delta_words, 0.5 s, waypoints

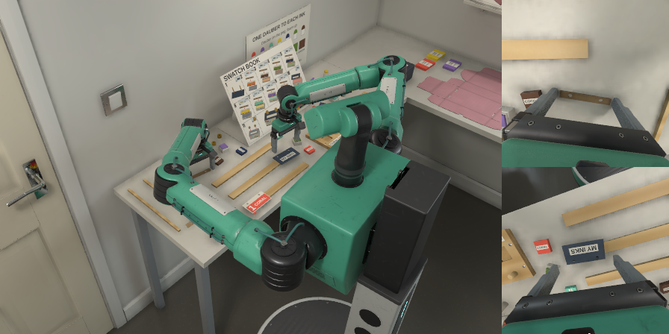R 131 1185 1419, 0 100 -1, -76 0 -65, 106. L -198 1243 1319, 0 100 0, -81 0 -58, 108. Base. Camera 2055, 0 68 74, 100 0 0

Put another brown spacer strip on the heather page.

R left 1 down 1 L up 14 ccw 1 close 11 B500500500
